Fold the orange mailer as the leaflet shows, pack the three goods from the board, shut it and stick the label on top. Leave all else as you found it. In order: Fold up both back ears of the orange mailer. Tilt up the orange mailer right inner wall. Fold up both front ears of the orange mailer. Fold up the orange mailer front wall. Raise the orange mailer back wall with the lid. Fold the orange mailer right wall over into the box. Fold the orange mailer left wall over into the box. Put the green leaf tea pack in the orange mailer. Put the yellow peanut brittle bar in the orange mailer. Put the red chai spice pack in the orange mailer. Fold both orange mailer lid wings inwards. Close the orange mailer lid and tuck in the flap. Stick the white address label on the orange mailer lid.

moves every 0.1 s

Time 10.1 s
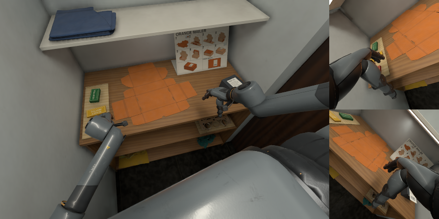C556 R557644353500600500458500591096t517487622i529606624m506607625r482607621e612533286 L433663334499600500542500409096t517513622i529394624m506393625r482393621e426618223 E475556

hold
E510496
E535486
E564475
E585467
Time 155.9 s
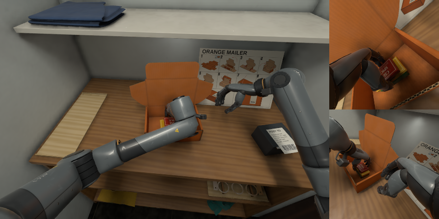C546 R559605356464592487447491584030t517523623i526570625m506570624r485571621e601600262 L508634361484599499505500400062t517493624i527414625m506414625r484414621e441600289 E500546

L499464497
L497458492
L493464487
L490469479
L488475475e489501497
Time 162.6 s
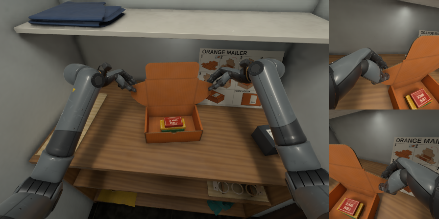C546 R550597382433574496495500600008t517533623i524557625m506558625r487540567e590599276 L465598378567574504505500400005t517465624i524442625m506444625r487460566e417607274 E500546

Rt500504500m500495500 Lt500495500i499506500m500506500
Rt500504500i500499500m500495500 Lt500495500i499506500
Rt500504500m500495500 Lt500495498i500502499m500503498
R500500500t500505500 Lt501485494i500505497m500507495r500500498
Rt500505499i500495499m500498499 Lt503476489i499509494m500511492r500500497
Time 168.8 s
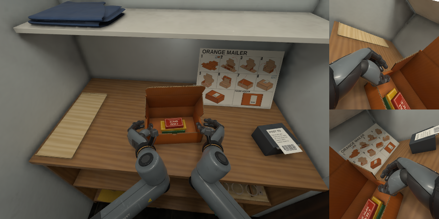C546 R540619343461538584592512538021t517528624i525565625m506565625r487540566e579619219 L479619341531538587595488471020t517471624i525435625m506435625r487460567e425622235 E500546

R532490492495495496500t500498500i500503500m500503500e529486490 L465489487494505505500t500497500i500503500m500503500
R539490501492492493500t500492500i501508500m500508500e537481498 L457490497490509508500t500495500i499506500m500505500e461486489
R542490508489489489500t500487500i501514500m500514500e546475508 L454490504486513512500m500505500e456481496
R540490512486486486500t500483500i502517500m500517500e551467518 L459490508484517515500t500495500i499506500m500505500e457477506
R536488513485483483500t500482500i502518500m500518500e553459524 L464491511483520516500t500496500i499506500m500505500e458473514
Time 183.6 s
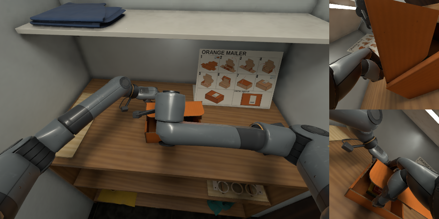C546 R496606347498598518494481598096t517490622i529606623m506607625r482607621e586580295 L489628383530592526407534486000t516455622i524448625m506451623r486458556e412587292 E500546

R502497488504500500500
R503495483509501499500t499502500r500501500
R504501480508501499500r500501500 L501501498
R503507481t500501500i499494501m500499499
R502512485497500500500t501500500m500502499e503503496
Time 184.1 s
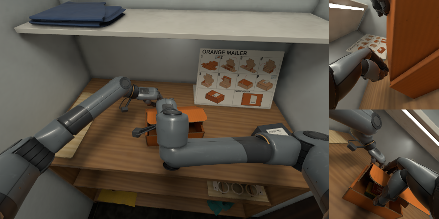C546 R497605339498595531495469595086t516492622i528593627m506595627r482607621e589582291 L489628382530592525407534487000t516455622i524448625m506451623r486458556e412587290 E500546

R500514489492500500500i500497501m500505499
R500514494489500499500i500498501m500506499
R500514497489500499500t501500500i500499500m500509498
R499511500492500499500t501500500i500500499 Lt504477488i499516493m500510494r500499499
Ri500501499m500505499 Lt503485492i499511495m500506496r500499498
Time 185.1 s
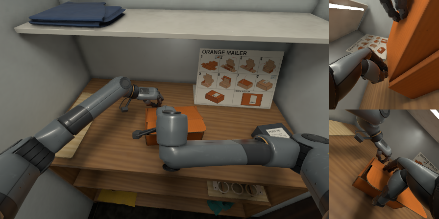C546 R497611335499599517495483598095t518491622i528599626m506607625r482607621e589584291 L489628382530592525407534487000t516459622i524448625m506449624r486457556e412587291 E500546

Lm500499501r500502504
Lr500501503
Ri500499500 Lt500499500r500500502
Lr500500502
Lm500501500
Lt501498500i500501500
Ri500498501
Ri500497501
Ri500496501 Li500502499m500501499
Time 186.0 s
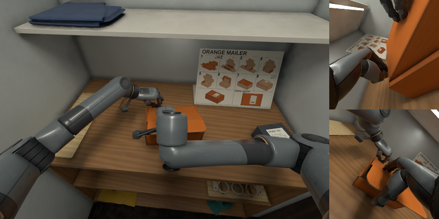C546 R497611335499599517495483598095t518491622i528599625m506607625r482607621e589584291 L489628382530592525407534487000t516459622i524448625m506449624r487459561e412587290 E500546

hold
Ri500495501
hold
Ri499495501 Lm500502500
Lt501498500
R500502501i499494502
Lm500501499
Ri500495501 Lt501497500i500503499
Ri500497500
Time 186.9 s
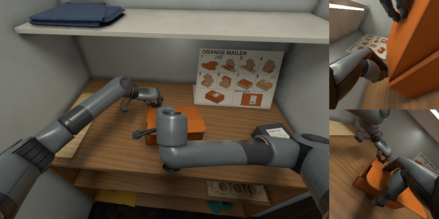C546 R497611335499598517495483598095t518491622i528598626m506607625r482607621e589584291 L489628382530592525407534487000t516459623i524448625m506449624r487459561e412587291 E500546

Ri500499500
Ri500499500
hold
Ri500499500
Rt499501500i500498500
Ri500497501 Li500502499
Ri500496501
Ri499495502
Ri500497501
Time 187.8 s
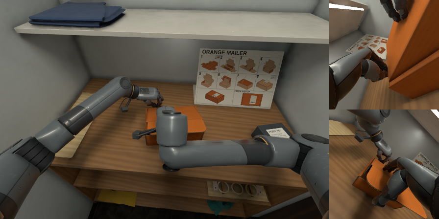C546 R497612335499599517495483598095t517492622i528599625m506607625r482607621e589584291 L489628382530592525407534487000t516458623i524448625m506449625r487459561e412587291 E500546

Ri500498500
hold
Ri500501499
Rt500500501i500503499
Ri501505498
Ri501507498
Ri501507497
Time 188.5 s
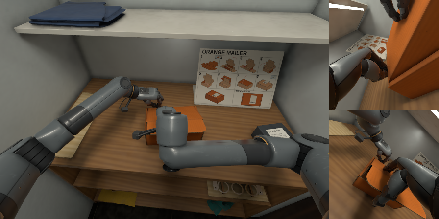C546 R497612335499599517495483598096t517490622i528600625m506607625r482607621e589584291 L489628382530592525407534487000t516458623i524448625m506449625r487459561e412587291 E500546

Rt501502500i501507497
Ri501505498
Ri501505498
Ri501506498
hold
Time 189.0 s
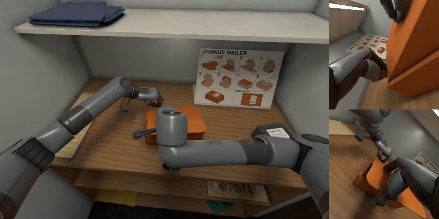C546 R497612335499599516495484598096t518491622i529605624m506607625r482607621e588584291 L489629382530592525407534487000t516458623i524448625m506449625r487459561e412587290 E500546

hold
Ri500499500
hold
Ri500498501
Rt499500500
Lt501498499
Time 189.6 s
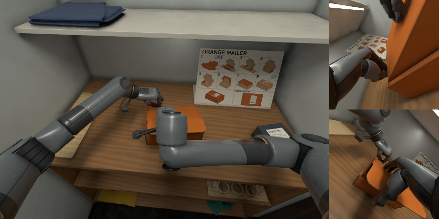C546 R497612335499599516495484598096t518491622i529607623m506607624r482607621e588584291 L489629382530592525407534487000t516458623i524448625m506449625r487459561e412587290 E500546

Rm500499500
Rt500501500
hold
hold
Li500503499
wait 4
Rm500499501
hold
hold
Rt500498500
Rt500496500
Rt500496500
Rt500497500
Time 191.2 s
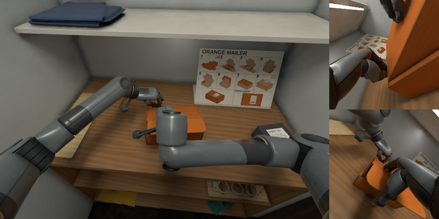C546 R497612335499599517495483598096t517487621i529607623m506607625r482607621e588584291 L489629382530592525407534487000t516459623i524448625m506449624r487459561e412587290 E500546

hold
hold
hold
Rm500498500
hold
Rt500501500
hold
Rt500502500 Lt501498499
Rm500499500
Rt500500501
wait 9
Rt500502500
R501500500499500500500 L500500499
R501501499497500500500 L500500497
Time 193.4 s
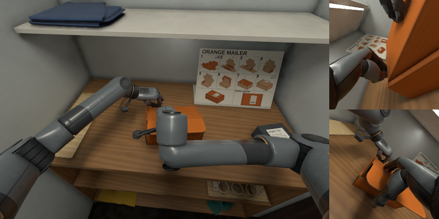C546 R497612335499599516495484599096t517488622i529607623m506607624r482607621e589584290 L489629381530592525407534487000t516459623i524448625m506449624r487459561e412587290 E500546

R501502498496500500500 L500500495
R501503498496499500500t500499500i500499500m500498500 L501500495500499500500
R501502498497499500500m500498501 L501500495
R501501499498500500500m500498501
Lt501496499i500503499m500502499
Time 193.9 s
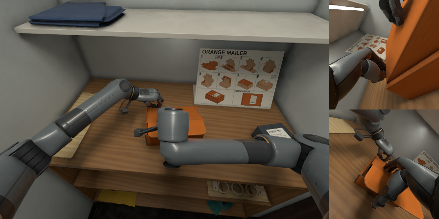C546 R498612334499599511494489599096t517486621i529606623m506607624r482607621e589584290 L489628380530592525407534486000t516459623i524448625m506449624r487459561e411588289 E500546

Lt503484494i499509496m500507496
R500502500 Lt504474488i499515493m500512492r500500499
L501500499t505472487i499516493m500513492r500499497
Lt505474487
Rt500502501 Lr500499497
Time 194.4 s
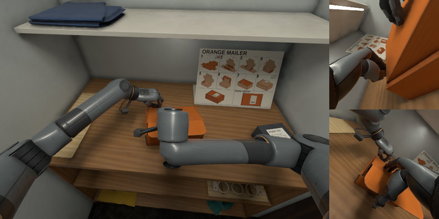C546 R498612334499599511494489599096t517486621i529606623m506607624r482607621e589584290 L489628380530592525407534486000t516455622i524448625m506451623r487458558e411588289 E500546

Rt500502500i500499500
Rt500503501
Rt501504501i500497501 Lr500500499
Rt501504501i499494502 Lt504482491i499513494m500509495r500499498
Rt501505501i499492503 Lt502489495i499508497m500505498r500499498
Lt501497498i500504499m500501500r500499498
Ri499493502 Lt500502500i500501500m500498501
Rt500502500i499493502 Lt500502500i500501500r500501502
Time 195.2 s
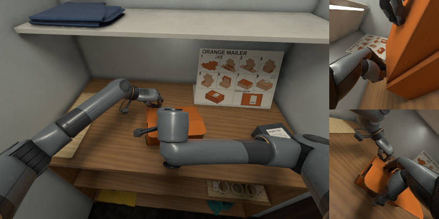C546 R498612334499599512494488599096t518490622i529604624m506607625r482607621e589584290 L489628380530592525407534486000t516457622i524448625m506450624r486457555e411588289 E500546

Ri499492502 Lr500501504
Lr500502504
Ri499492502 Li500501499r500501503
Ri499492502 Lr500501502
Ri499491502m500500501 Lr500500502
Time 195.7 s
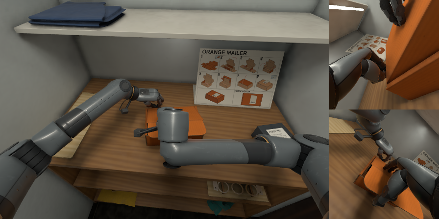C546 R498612334499599512494488599096t518491622i529603624m506606625r482607621e589584290 L489628379530592525407534486000t516459622i524448625m506448624r487458560e411588289 E500546

Li500501500m500501500
Ri499491502m500501500 Lr500500501
Ri499491502 Lt501499500
Ri499490502m500500499
R500501500t499502500 Li500502499m500501499
Ri499489502 Lt501498499
Ri499488503
Ri499489503
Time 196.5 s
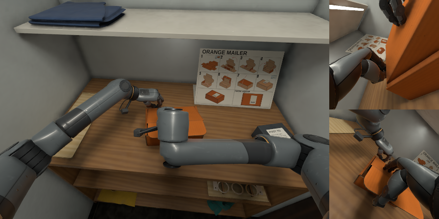C546 R498612334499599512494488599096t517491621i529601625m506607625r482607621e589584290 L489628379530592525407534486000t516459622i524448625m506449624r487459561e411588289 E500546

Ri499489502 Lm500501500
Rt500501501i499490502
hold
hold
hold
Rt501504501
hold
hold
Lt501498500
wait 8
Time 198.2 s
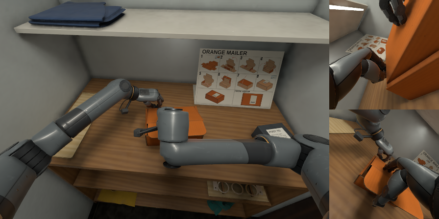C546 R498612334499599511494488599096t517490622i529601625m506607625r482607621e589584290 L489628379530592525407534486000t516459622i524448625m506449624r487459561e411588289 E500546

R500500498496500499500
R500499497494500499500
R500500500494500499500
R500502505495500500500
R500503508
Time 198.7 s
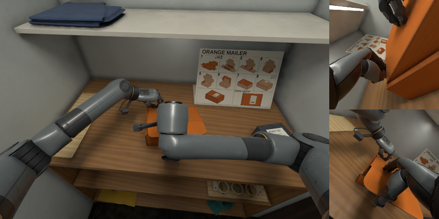C546 R498612334499600505494495600096t518489621i528600625m506607625r482607621e588584291 L489628380530592525407534486000t516459622i524448625m506449624r487459561e410588289 E500546

R500506509499500499500
R500507509502500499500 Lt502487496i499508497m500505497
R500508508505500500500 Lt504476490i499514494m500510493r500500499
R501507508506501500500t499505501e503499499 Lt505472487i499517493m500513492r500499498
R501506508506501500500 Lr500499497
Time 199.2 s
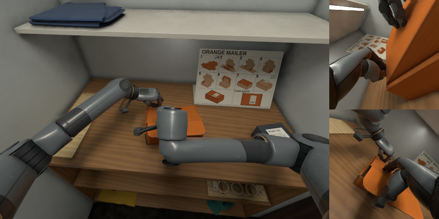C546 R497613336499599514494486599096t518486621i528598626m506607625r482607621e588584291 L489628381530592526407534486000t516455622i524448625m506451623r487458560e411588290 E500546

R501504510505500500500 Li499517492
R501504511503500500500t498506501 Lr500499498
R501504510501501499500
Lr500500499
Lr500500499
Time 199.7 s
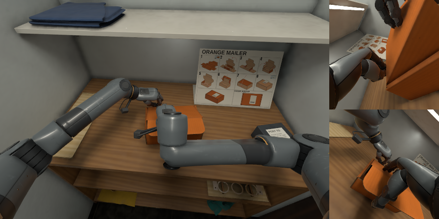C546 R497612338498598521494479598096t517487621i528597626m506607625r482607621e589584291 L489628381529592526407534485000t516454622i524448625m506451623r486457557e411588290 E500546

Ri499494501
Rt498505501i499495501
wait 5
Ri500496501
hold
hold
Rt498505501i500497500
hold
Ri500496501
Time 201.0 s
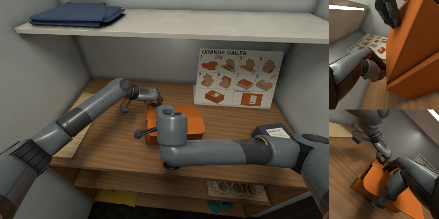C546 R497612338498598521494479598096t517487621i528599625m506607625r482607621e589584291 L489628381529592526407534485000t516454622i524448625m506451623r486457557e411588290 E500546

Ri500497501
Ri500496501
Ri499495501
Ri499494501
hold
Ri499493502
hold
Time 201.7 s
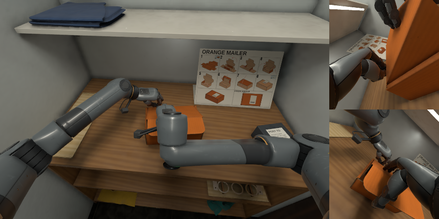C546 R497612338498598521494479598096t517487621i528600625m506607625r482607621e589584291 L489628381530592526407534485000t516454622i524448625m506451623r486457557e411588290 E500546

Ri499492502
Ri499491502
Ri499492501
hold
Ri499492502
Ri499492502
hold
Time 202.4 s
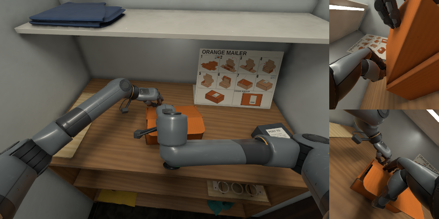C546 R497612338498598521494479598096t517487620i528599625m506607625r482607621e589584291 L489628381530592526407534486000t516454622i524448625m506451623r486457557e411588290 E500546

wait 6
Ri499493501
hold
hold
Ri499490502
hold
Ri499489503
hold
Ri499491502
Ri499493501
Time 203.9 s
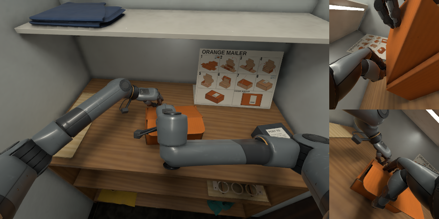C546 R497612338498598521494479598096t517487620i528598626m506607625r482607621e589584291 L489628381529592526407534486000t516454622i524448625m506451623r486457557e411588290 E500546

Ri499494501
Ri500495501
hold
hold
Ri500495501
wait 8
Ri499494501
hold
hold
Ri499492502
Ri499491502
hold
Ri499492502
hold
R502506506498500499500
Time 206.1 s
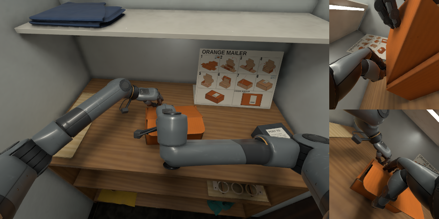C546 R497612338498598521494479598096t517487620i528599625m506607625r482607621e589584291 L489628381530592526407534486000t516454622i524448625m506451623r486457557e411588290 E500546

R502506508499500499500i499493501
R502505510500501499500
R501504512501501499500t499506502
R501505512501500499500i499492502
R501505513501500499500i499491502
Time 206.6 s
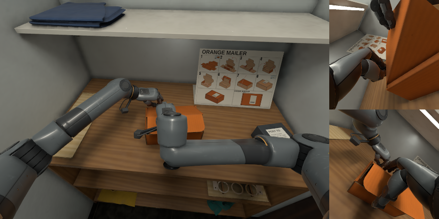C546 R497611340498596526494474596096t517486620i528600625m506607625r482607621e589583291 L489628381530592526407534486000t516454622i524448625m506451623r486457557e411588290 E500546

R502505513500501499500t499507502i499489503
R502504513499501499500i499490502
R501505512i499490502
hold
hold
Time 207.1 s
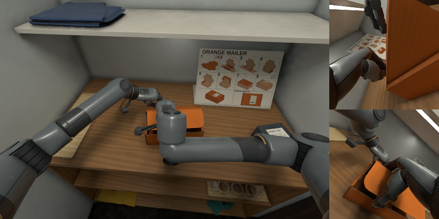C546 R497610344498596529494471595096t516487621i529602624m506607625r482607621e589583291 L489628380530592526407534486000t516454622i524448625m506451623r486457557e411588289 E500546

R502506504
hold
Rt500505501
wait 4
Lt504479490i499515493m500510494r500499499
Lt502487494i499510496m500506497r500499498
Lt501495497i500505498m500502499r500499498
Lt503484492i499511495m500507496
Lt504476487i499516493m500512493r500500501
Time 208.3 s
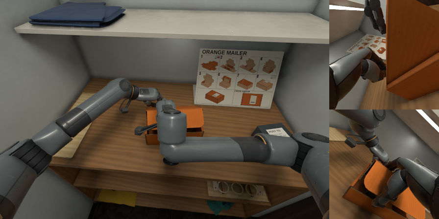C546 R497610344498596529494471595096t517489621i529602624m506607625r482607621e589583291 L489628380530592526407534486000t516454621i524448625m506451623r486456555e411588289 E500546

hold
Li499516493
Lt505477488r500501501
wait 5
Lt503484493i499512495m500508496r500499498
Lt502492497i499508497m500504498
Lt501500500i500503499m500499500r500499498
Rt500507502i498485503m500497500r500496500 Lt500503501i500501500m500498501
R501505505498500499500 Lt501492496i499507497m500504498r500501503
R501503507m500497500 Lt503480490i499513494m500510494
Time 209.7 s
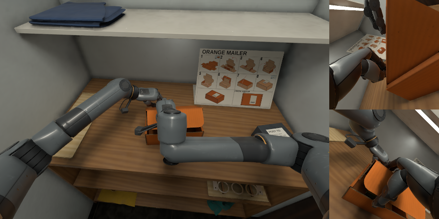C546 R497610344498595530494470595096t517488621i529601625m506604624r482603621e589583291 L489628380530592526407534486000t516456621i524448625m506450624r486457556e411588289 E500546

R501503508495500499500t499508502 Lt504475487i499516492m500513492
R501503509492501499500
R501504508489501499500 Li499516493r500500499
R501504507487500498500 Lt505477489
R502505507486500498500e495492507
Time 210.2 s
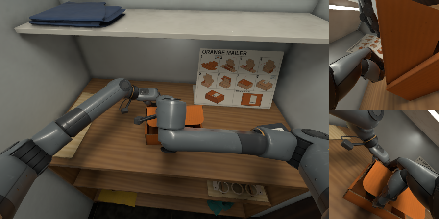C546 R497608347498598519494481598096t516488621i529601625m506604624r482603621e587581293 L489628380530592526407534486000t516453621i524448625m506451623r486458557e411588289 E500546

R502504507485500498500
R501507512482500497500
R501511516478500497500
R501514518477500498500m500497501 Lt503484492i499513494m500508495r500499498
R501514516479500498500m500496501 Lt502492496i499509497m500504498
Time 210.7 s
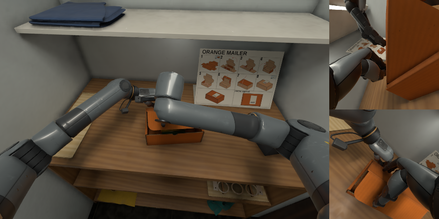C546 R497610352500600490494510599092t516489622i528592627m506603625r482603621e583578297 L489628380530592525407534486000t516454621i524448625m506450623r486457556e411588289 E500546

R500508513488500499500i499491501m500499500 Lt501500499i500504499m500501500r500499498
R500508510i500498501 Lt500504500i500501499m500498501
R500511509500500499500i500501500 Lt500504500i500501499r500501502
R500513509502500499500t501508502i500503500 Lt501492497i499507497m500504498r500501504
R500510507502500500500i500503499 Lt503480492i499513495m500510495
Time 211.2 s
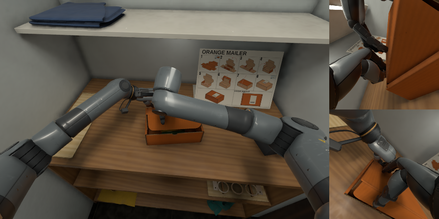C546 R496612355501599487493513599091t516488622i527589627m506603624r482603621e579577299 L489628380530592526407534486000t516456621i524448625m506449624r487458557e411588289 E500546

Ri500504499 Lt504475488i499516493m500513493r500500502
Ri500504499 Lm500512493r500500499
R501506506
hold
Lt505477489i499517492m500512492
hold
Rt502508501 Lr500499499
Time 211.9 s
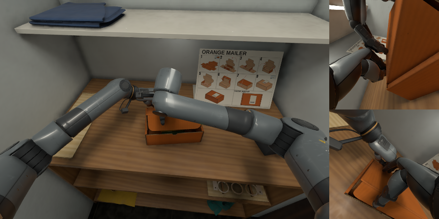C546 R496613355500599487493513599094t516488621i528593626m506603624r482603621e579578299 L489628381530592526407534486000t516453621i524448625m506450624r487458557e411588290 E500546

Lt504480490i499515493m500510494
Lt503488494i499511496m500507497r500499498
Rt502507502i500501500 Lt501496498i499506498m500503499r500499498
Lt500504500i500502499m500499500r500499498
Lt500505500i500501499m500498500r500500501
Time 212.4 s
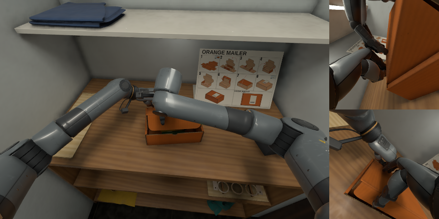C546 R496613355500599487493513599095t516487621i528594626m506603624r482603621e579578299 L489628380530592526407534486000t516455621i524447625m506449624r486456555e411588290 E500546

R501504505i500505499 Li500501500r500501503
Ri501507498 Lt501493497i500506498m500504498r500502505
Rt502509502i501508498 Lt503482492i499512495m500510495
R501503505503501500500t501508502 Lt504475488i499516492m500513492r500500501
R501499504507501500500 Lt504477489m500512493r500499498
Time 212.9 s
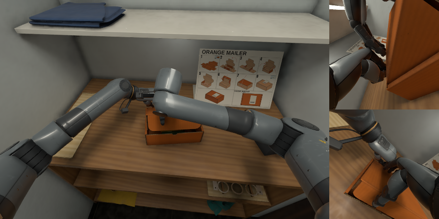C546 R496613355500599488493512599096t517488622i529602624m506603624r482603621e580578299 L489628381530592526407534486000t516454620i524448625m506450624r487458559e411588290 E500546

R501498503511501500500 Li499515493
R501500503513501501500 Lt505478489
R501503501512501501500 Li499516493m500512493r500500499
R501506499512501500500e507503495 Lt505478490
R500508498511501500500
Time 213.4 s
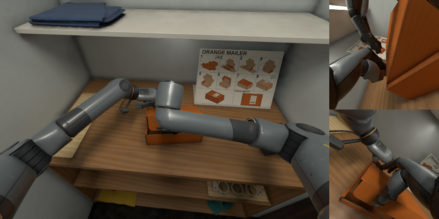C546 R496612355500600508493492599096t517489622i529603624m506603624r482603621e584580296 L489628380530592526407534486000t516453620i524448625m506450624r486457557e411588289 E500546

R501510499510501501500 Lt503484492i499514494m500510494r500499498
R501511499508500501500 Lt502491496i499509497m500506497
R501511499507500500500 Lt501499499i500505498m500502499r500499498
R501510500505501500500t501506501 Lt500505501i500502500m500499501
R500507502 Lt500505501i500502500r500501502
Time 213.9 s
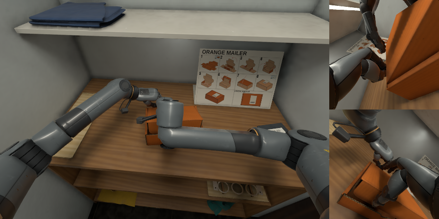C546 R497616353499598520494480598096t517490622i529603624m506603624r482603621e586583293 L489628380530592526407534486000t516455621i524447625m506449625r486457555e411588289 E500546

Lt500504500m500499500r500501504
Lt501494497i499507497m500504497r500502505
Lt503482492i499513494m500509494
Lt504475488i499516492m500513492r500501500
Lm500512493r500499498
